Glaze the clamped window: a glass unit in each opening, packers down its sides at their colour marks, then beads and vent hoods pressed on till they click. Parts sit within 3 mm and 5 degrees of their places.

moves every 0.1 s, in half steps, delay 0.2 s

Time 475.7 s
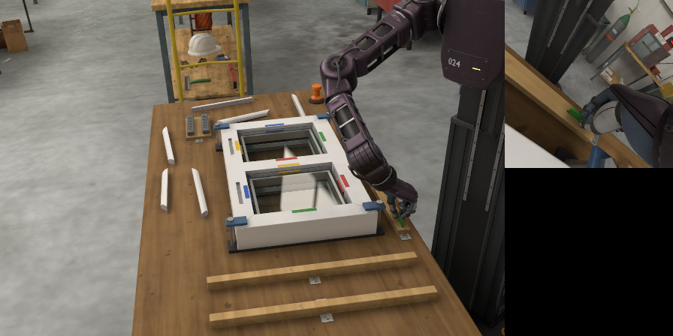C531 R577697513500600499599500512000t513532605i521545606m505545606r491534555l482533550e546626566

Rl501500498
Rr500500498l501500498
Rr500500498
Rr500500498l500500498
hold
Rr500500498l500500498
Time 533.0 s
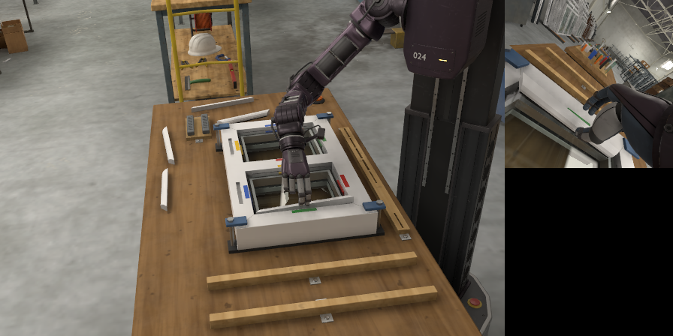C531 R518681511501599488507488401030t513518605i520561605m506561605r492534555l482533550e527650603

R504506520514500502500
R503514527506500500500
R503520521
R502520510
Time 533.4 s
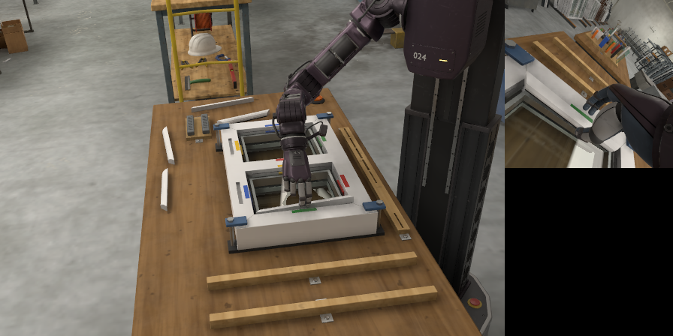C531 R518682514500600500507500400030t513518605i520561605m506561605r492534555l482533550e525649602

R502528504
R503534503i499499500
R503532505i499498500m500500503
hold
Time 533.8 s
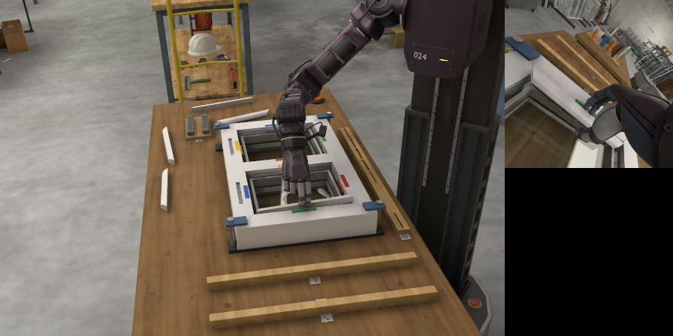C531 R518685515500600499507499400030t513518605i520561605m505560603r492534555l482533550e526650603

hold
hold
R500524503m500500499
R500528503i500498501
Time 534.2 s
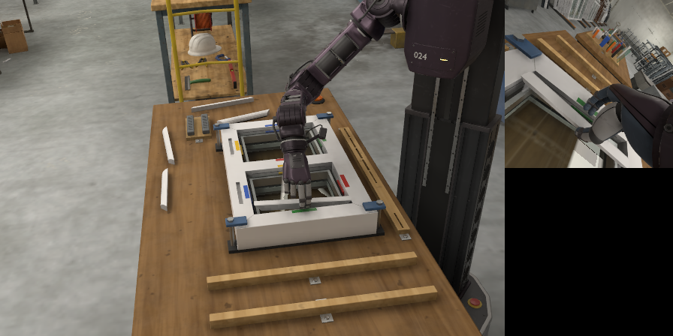C531 R518685515500600497507497400030t513518605i520561605m505560606r492534555l482533550e526650603

hold
R500528503i501498501
hold
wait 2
R502534504
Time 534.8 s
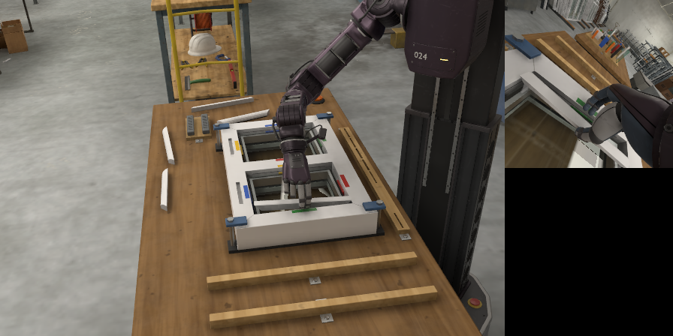C531 R518685515501600496506496400030t513518605i520561605m505560605r492534555l482533550e526650603

R502538504
Ri500499501
R502538504
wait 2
R500544506
R500548506i500500501
